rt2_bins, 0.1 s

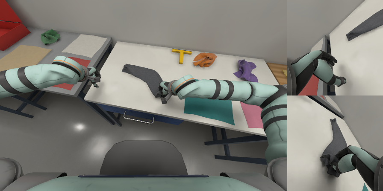R 433 -105 847, -3 -1 -100, 94 34 -3, 0, tips 15 40 101, 17 51 105, 4 46 103. L 475 242 903, 0 0 -100, -100 -10 0, 50, tips 13 -8 104, 18 -71 105, 4 -71 105. Base. Head 0 50. Camera 159 0 1306, 50 0 -87, 0 -100 0

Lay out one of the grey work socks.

0 130 129 132 125 136 128 255 128 128 128 128 128 128 128 128 128 128 128 128 128 128 128 96 128 128 128 128 128 128 128 128 128 128 128 128 128 128
